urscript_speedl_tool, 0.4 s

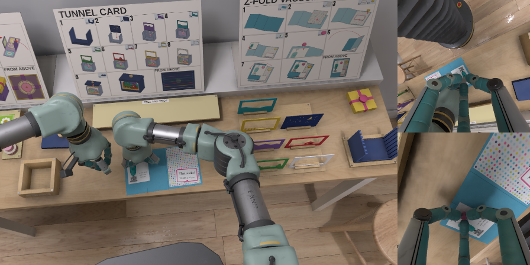R -182 1066 361, 0 100 0, 15 0 -99, 11, tips 0 -14 132, 13 7 132, -11 7 132. L -259 918 290, 16 97 -21, -98 13 -16, 9, tips 0 13 147, 11 -6 146, -11 -6 147. Base. Camera 1081, 0 92 39, 100 0 0

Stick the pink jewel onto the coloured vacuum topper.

speedl(in_tool([-0.002, -0.001, 0.029, 0.00, 0.00, 0.00]), a=5) # right
rq_move(255) # right
set_thumb([0.000, 0.000, 0.000]) # right
set_index([0.000, 0.000, 0.000]) # right
set_middle([-0.003, -0.003, 0.002]) # right
speedl(in_tool([0.000, 0.000, 0.000, 0.00, 0.00, 0.00]), a=5) # left
rq_move(238) # left
set_thumb([0.000, 0.000, 0.000]) # left
set_index([0.000, 0.000, 0.000]) # left
set_middle([0.000, 0.000, 0.000]) # left
set_base([0.000, 0.000, 0.000])
